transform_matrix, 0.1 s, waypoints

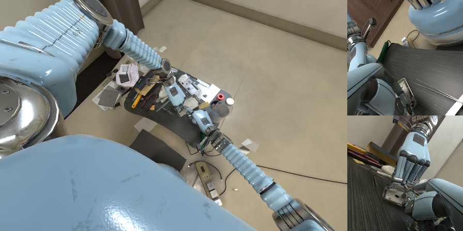R 534 64 272, 4 24 -97, 60 77 21, 0, tips 34 119 86, 32 166 127, 6 63 69, -9 58 62, -21 58 56. L 549 179 294, 22 17 -96, 41 88 25, 0, tips 17 -75 126, 17 -104 128, 7 -68 81, -9 -63 72, -21 -61 63. Camera 276 29 925, 31 19 -93, 52 -86 0
right matrix: -0.799 0.600 0.038 0.534 0.591 0.771 0.237 0.064 0.113 0.212 -0.971 0.272; gripper: 0.000; thumb: 0.034 0.119 0.086; index: 0.032 0.166 0.127; middle: 0.006 0.063 0.069; ring: -0.009 0.058 0.062; little: -0.021 0.058 0.056
left matrix: -0.885 0.408 0.224 0.549 0.448 0.877 0.172 0.179 -0.127 0.253 -0.959 0.294; gripper: 0.000; thumb: 0.017 -0.075 0.126; index: 0.017 -0.104 0.128; middle: 0.007 -0.068 0.081; ring: -0.009 -0.063 0.072; little: -0.021 -0.061 0.063

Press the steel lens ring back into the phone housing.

right matrix: -0.790 0.613 0.007 0.531 0.604 0.776 0.180 0.057 0.105 0.146 -0.984 0.256; index: 0.028 0.147 0.136; ring: -0.010 0.058 0.063; little: -0.020 0.058 0.056
left matrix: -0.828 0.502 0.249 0.548 0.548 0.820 0.168 0.179 -0.119 0.276 -0.954 0.293; gripper: 0.001; thumb: 0.016 -0.075 0.126; index: 0.017 -0.100 0.127; middle: 0.007 -0.069 0.082; ring: -0.010 -0.063 0.072; little: -0.020 -0.061 0.063
